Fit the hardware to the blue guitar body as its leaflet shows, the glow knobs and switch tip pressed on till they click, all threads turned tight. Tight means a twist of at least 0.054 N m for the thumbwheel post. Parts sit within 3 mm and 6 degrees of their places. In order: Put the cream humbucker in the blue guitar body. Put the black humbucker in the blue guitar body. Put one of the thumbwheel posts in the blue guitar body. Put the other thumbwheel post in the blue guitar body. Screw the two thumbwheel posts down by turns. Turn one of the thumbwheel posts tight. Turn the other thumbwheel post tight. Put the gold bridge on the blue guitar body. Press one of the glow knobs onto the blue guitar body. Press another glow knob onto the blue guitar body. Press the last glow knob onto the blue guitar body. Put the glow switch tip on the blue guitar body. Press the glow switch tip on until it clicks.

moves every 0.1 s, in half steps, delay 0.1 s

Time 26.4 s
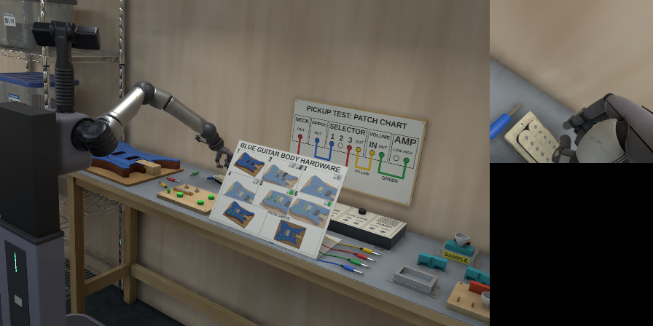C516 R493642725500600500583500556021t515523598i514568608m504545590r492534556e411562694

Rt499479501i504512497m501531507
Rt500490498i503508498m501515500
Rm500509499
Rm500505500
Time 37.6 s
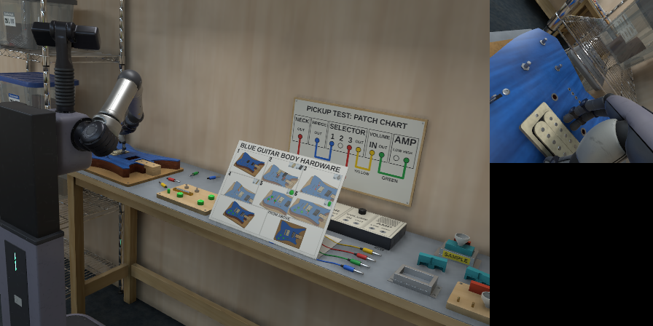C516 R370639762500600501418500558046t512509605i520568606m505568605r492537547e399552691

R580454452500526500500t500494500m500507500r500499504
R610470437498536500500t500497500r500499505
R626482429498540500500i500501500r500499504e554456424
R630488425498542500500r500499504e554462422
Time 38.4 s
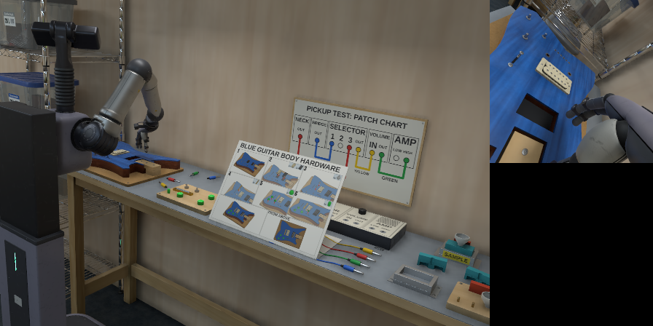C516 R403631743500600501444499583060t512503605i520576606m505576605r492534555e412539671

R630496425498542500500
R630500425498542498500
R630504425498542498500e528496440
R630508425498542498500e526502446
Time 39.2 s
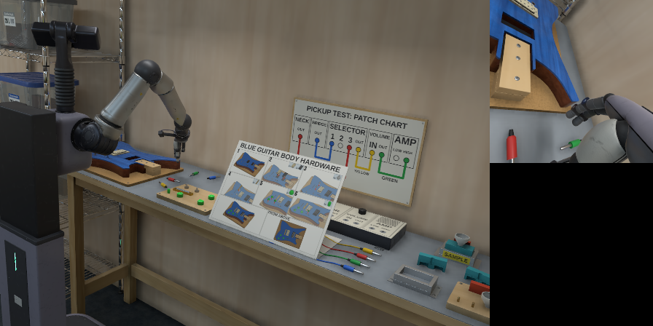C516 R445632720500600500487500599060t512503605i520576606m505576605r492534555e424538650

R630512425498544498500
R630512425498544498500
R630510425498542500500
R630510425500542500500
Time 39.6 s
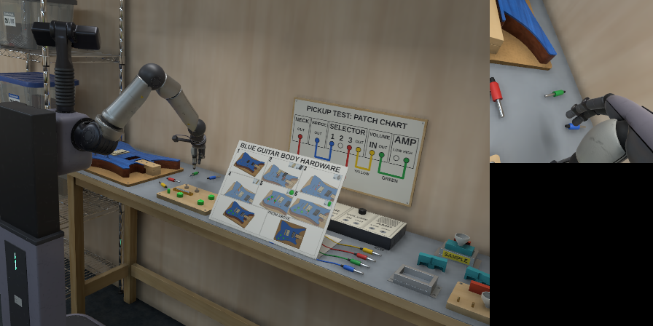C516 R466634708500600500511500599060t512503605i520576606m505576605r492534555e428540645

R630510425500542500500e530526494
R628510427500542498500
R624510431498540498500
R610512439498536498500
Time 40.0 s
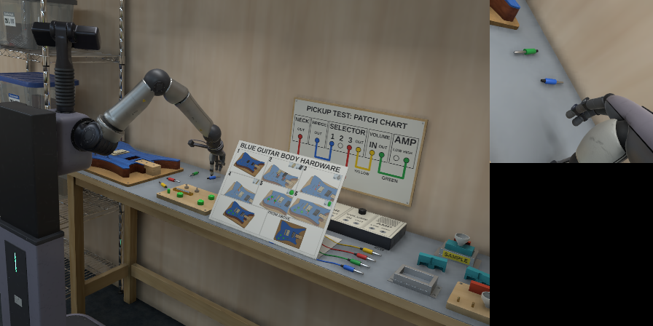C516 R487636697499600500533500595060t512503605i520576606m505576605r492534555e433544643

R596518447498532498500
R570528458500524500500
R546536472500516498500
R524530484
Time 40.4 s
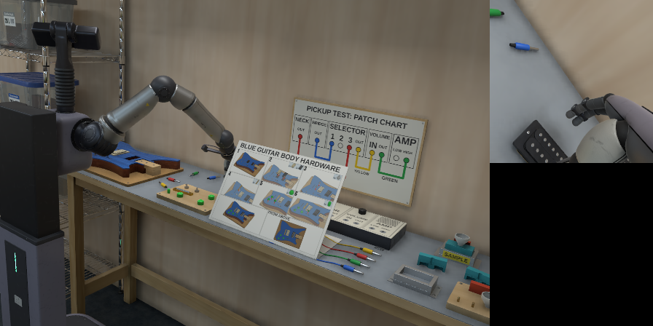C516 R502639688499600500548500588060t512503605i520576606m505576605r492534555e438549644

R510518494500504498500
hold
hold
hold
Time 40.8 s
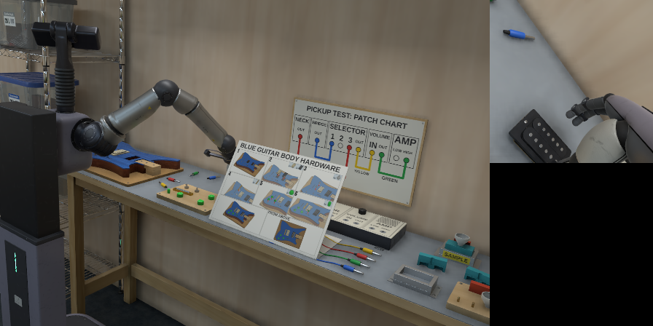C516 R504642687500600500550500587060t512503605i520576606m505576605r492534555e441553643

hold
hold
hold
R496498502
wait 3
R498518502
R498536502
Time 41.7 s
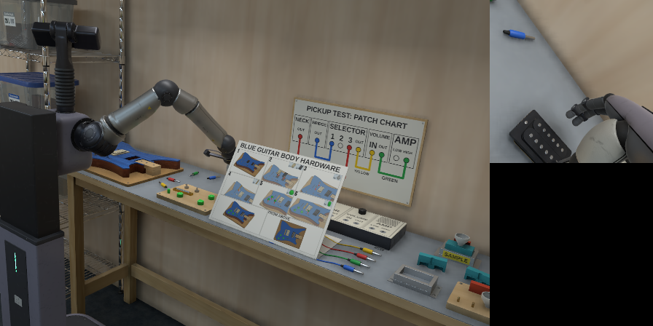C516 R504643687500600500550500587060t512503605i520576606m505576605r492534555e441553643

R498548500
R500546500500498500500
R498532500
hold
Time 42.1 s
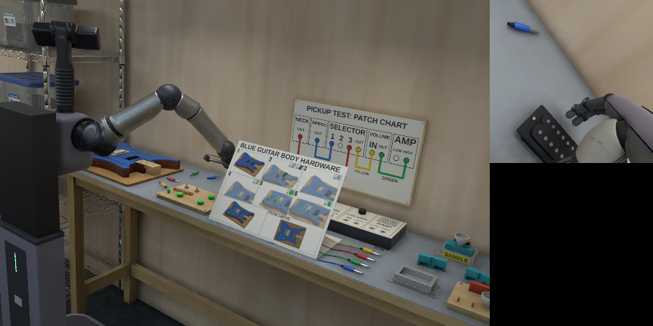C516 R504649687500600500550500587060t512503605i520576606m505576605r492534555e444556642

R498504500500500500500
R498500500
hold
hold
R498502500t501504500i500496500m500495500
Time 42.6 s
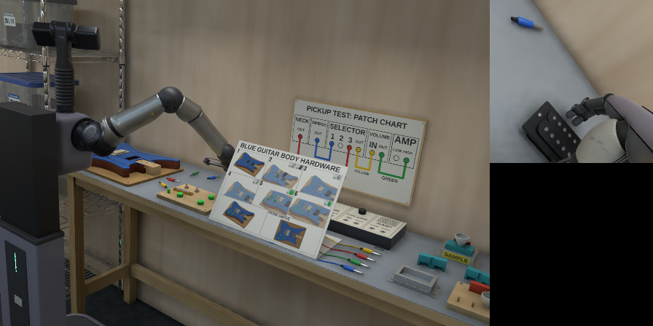C516 R504651687500600500550500587060t512503605i520576606m505576605r492534555e445558641

R498504500
Rm500495500
Rt500504500i500496500m500495500
Ri500496500m500495500
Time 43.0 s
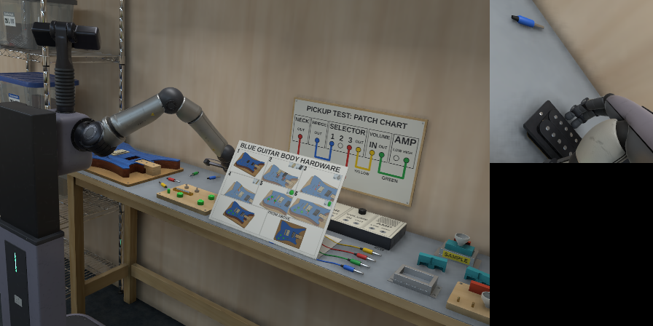C516 R504652687500600500550500587052t513506605i520572606m505570605r492534555e445558641

Rt500504500i500496500m500495500
Rt500504500i500496500m500495500
Rt500504500i500495500m500495500
Rt500499500i500495500m500500499
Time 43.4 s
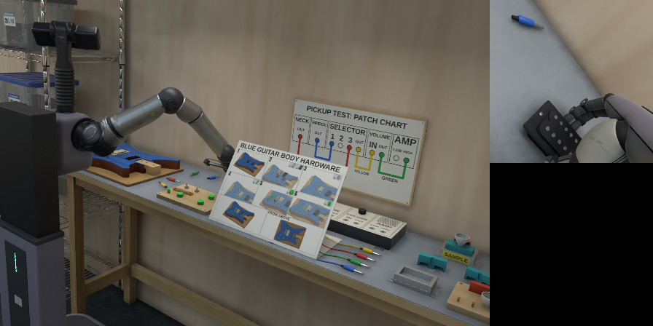C516 R504652687500600500550500587044t513510605i520567606m505565606r492534555e445558641

Ri500494500
Rt500505499i500498499m500497499
Rt501514498i499496499m500493499r500500498
Rt501522496i499493498m500490498
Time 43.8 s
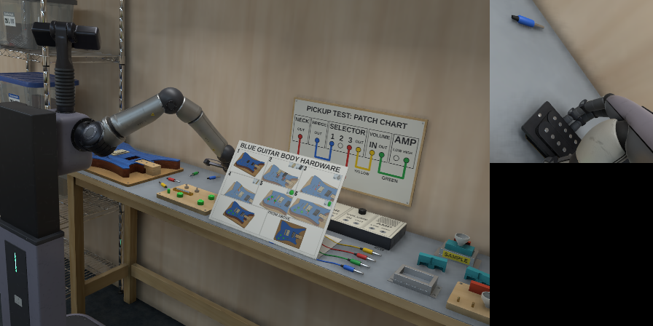C516 R504652687500600500550500587042t513509604i520564605m505564605r492534555e445558641

R498496502t501521496i499491498m500490497r500500498
R498492502t501521496i499489498m500489497r500500498
R496482502m500488497r500500498
R492462502500498500500r500500498
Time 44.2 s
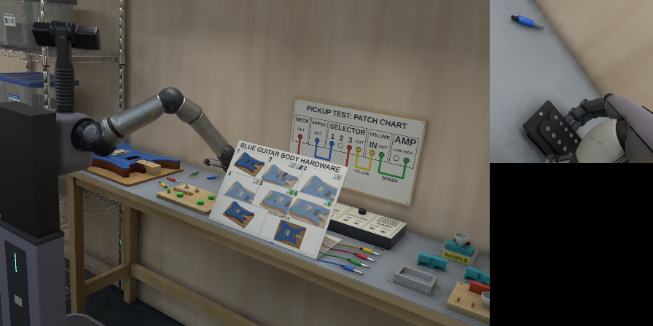C516 R504652688500600500550500587040t513511604i520564605m505564605r492534552e445558641

R482442508500494500500r500500498
R452434524500484500500e462450510
R416440544500470500500r500500498e456446508
R388452557500460500500
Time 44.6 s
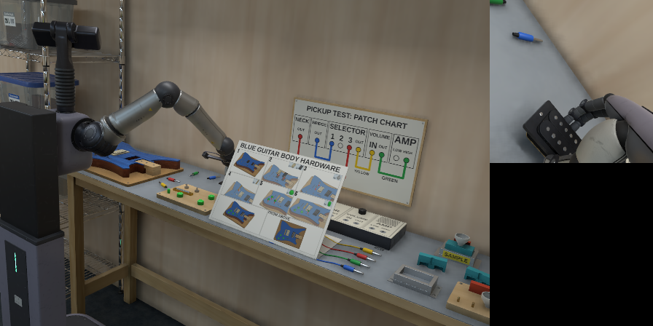C516 R501644689500600500545500589040t513511604i520563605m506563605r492534550e442554642

R372464567500454500500
R366470569500450500500r500501498
R364472571500448500500
R362472571500448500500
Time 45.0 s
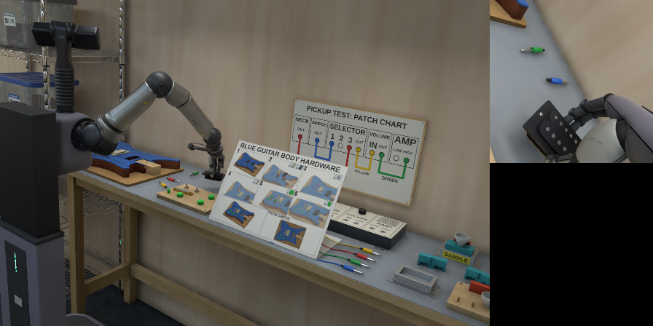C516 R481638700500600500522500597040t513511604i520563605m506563605r492535548e435546642

R362472571500450500500e464470522
R362472571500450500500e464472528
R362474571500450500500e464476532
R364474571500450502500e466480534
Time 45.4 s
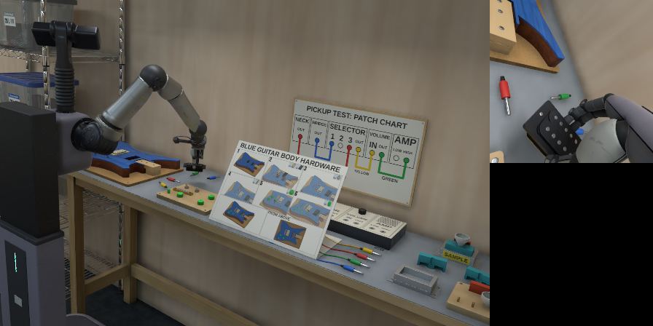C516 R460634711500600500495500600040t513511604i520563605m506563605r492535547e430541645

R364476571500450502500e466484538
R362476571500450502500e468488542
R362480571500450500500e468490546
R362484571500450500500e468494552
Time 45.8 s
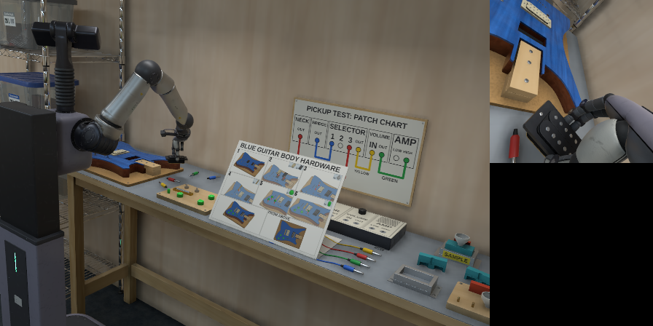C516 R439631722500600500468500595040t513511604i520563605m506563605r492535547e424538651

R362488571500450500500e470500558
R362496571500450502500e470506564
R362502571502450502500e470512570
R364506569502452502500e470518574
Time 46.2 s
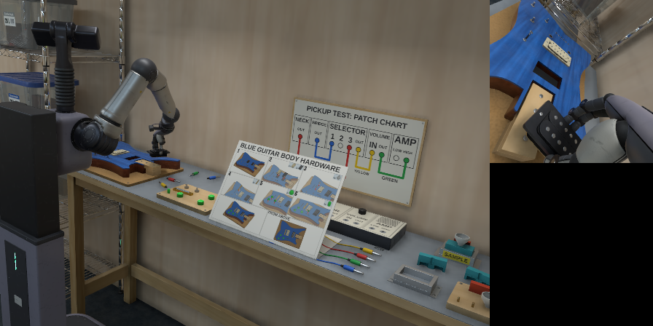C516 R418629733500600499444501583040t513511604i520563605m506563605r492535547e419538660

R368508567502454502500
R380510561500458500500
R396514553500464500500
R420524540500472500500
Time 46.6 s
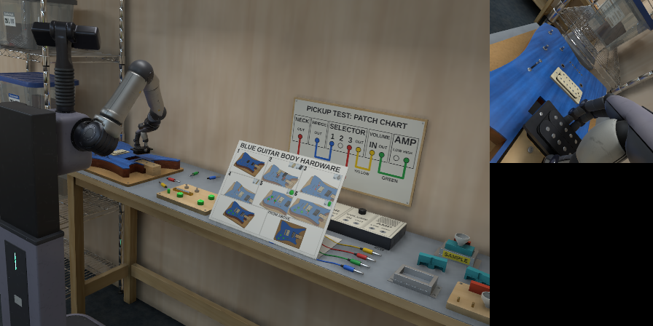C516 R398631744500600499425501566040t513511604i520563605m506563605r492535547e413540671

R444532528502480502500
R468528514
Rt502522496i500491498r500501500
hold
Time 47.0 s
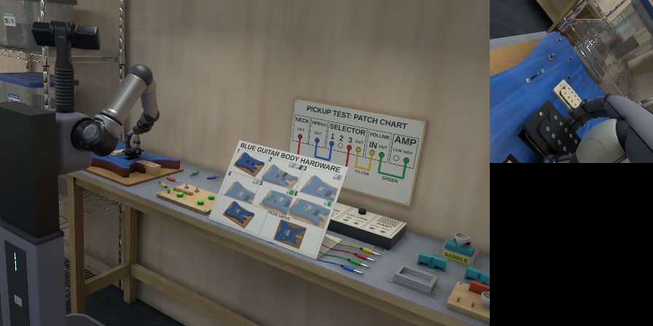C516 R389635748500600500418500558040t513511604i520563605m506563605r492535547e411545679

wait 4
R500500498
hold
hold
hold
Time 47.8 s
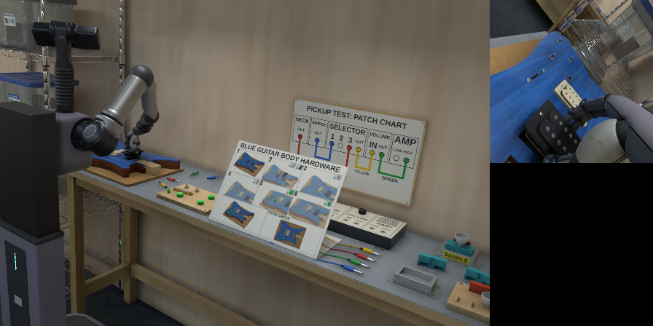C516 R389636748499600500418500558040t513511604i521563605m506563605r492536547e412546680

hold
R498500500502500498500
R498504498508500498500
R496506498510500498500
R498508498
R496510498
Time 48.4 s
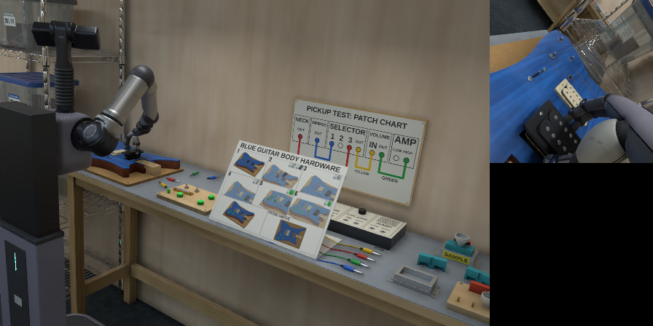C516 R389637748500600503418499558040t513511604i521563605m506563605r492536547e413546679

R498510500
R498510500
R498510500
R498510500
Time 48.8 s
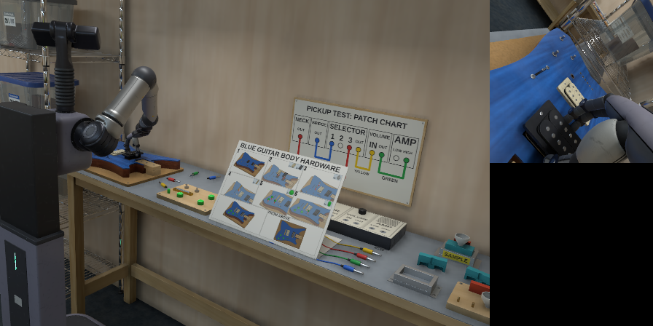C516 R389638748500600504418498558040t513511604i521563605m506563605r492536547e415547679

R498510498
R498510498
R498510498i499491499m499488496
R498510500
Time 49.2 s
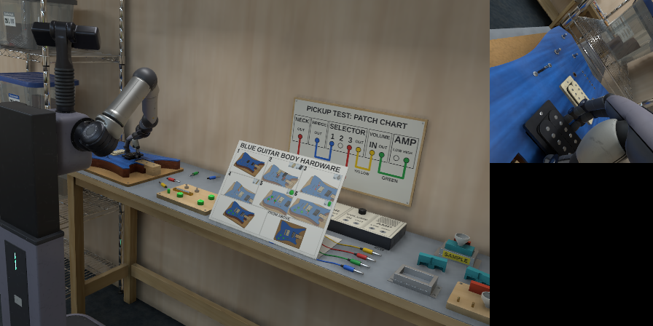C516 R389640748500600505418498558040t513511604i521563605m506563605r492536547e415548680

hold
R498498500
hold
hold
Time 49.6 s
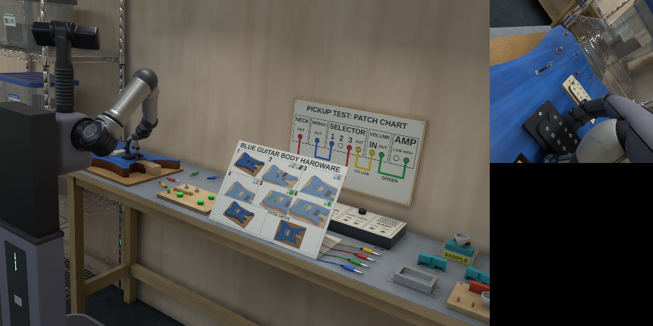C516 R389641748501600505418498558040t513511604i521563605m505563605r492536547e416548680

hold
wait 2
R500498500t501518497i499492499m500490497
Rt500508500i500497500m500496499
R500496500t500499500i500501500m500501500
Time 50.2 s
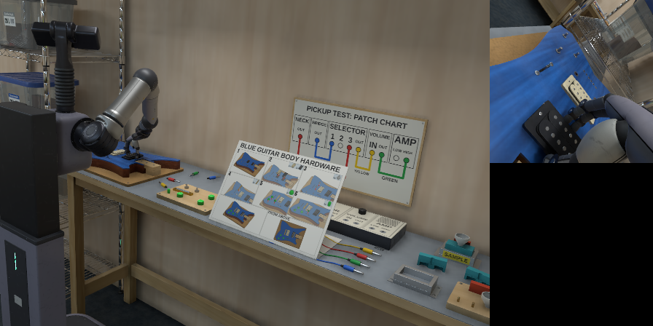C516 R389641748500600504418498558040t513511604i521564605m505563605r492536547e416548680

R498492500t500498500i500502500m500502500
R498482500t500497500i500503500m500503500
R498472498t500497500i500504500m500504500
R498460498t500494500i500509500m500509500r500499503
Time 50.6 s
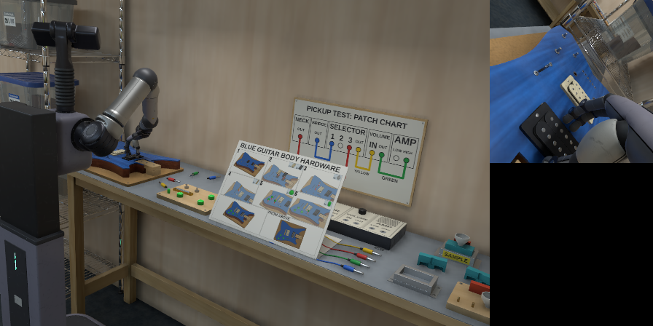C516 R389640748500600505418498558044t513509605i521566606m505565605r492536547e415548680

R498456498t499496500r500499504
R498464500i499505500r500499504
R498478500r500499505
hold
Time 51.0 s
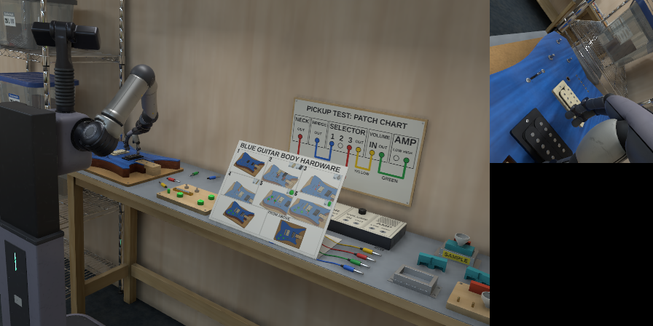C516 R389634748501600505418498558058t513504605i520574606m505574605r492535551e413545677

Rr500499503
Rt500501500
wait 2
Re524510496
Re546520490
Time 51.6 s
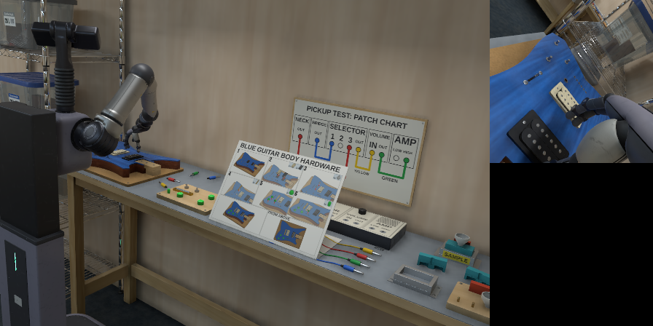C516 R389633748500600505418498558058t513504605i520574606m505574605r492534555e413544677

Re564530486
Re566536486
Re566538486
Re562542488
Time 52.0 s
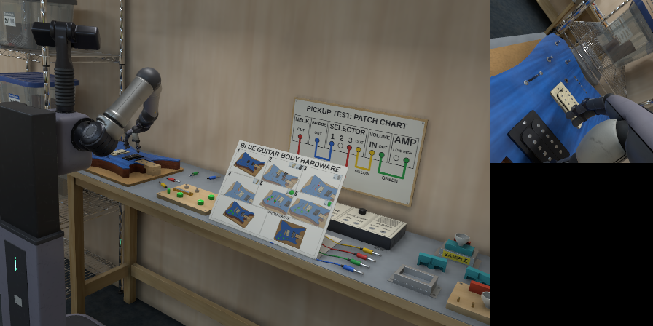C516 R389633748500600504418498558058t513504605i520574606m505574605r492534555e421548675

Re560546488
Re558550488
Re556554488
R500498500500500500500e554558490
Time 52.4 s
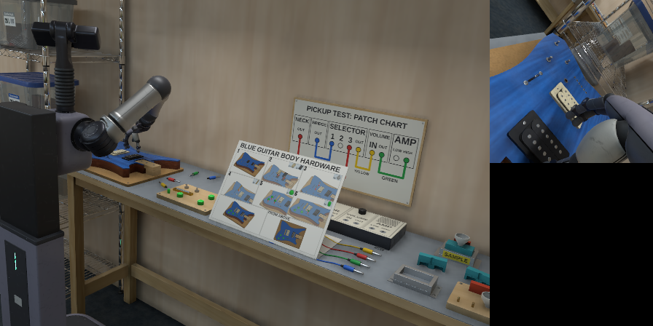C516 R389633748500600504418498558058t513504605i520574606m505574605r492534555e430554673

Re552564490
Re552572492
Re550580492
Re546586494
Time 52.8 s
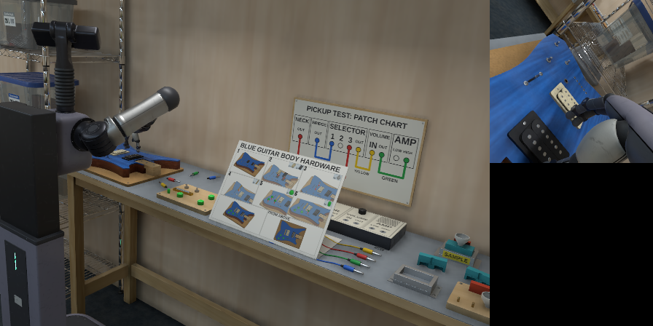C516 R389633748500600504418498557058t513504605i520574606m505574605r492534555e439564672

Re538590498
Re528572496
hold
hold
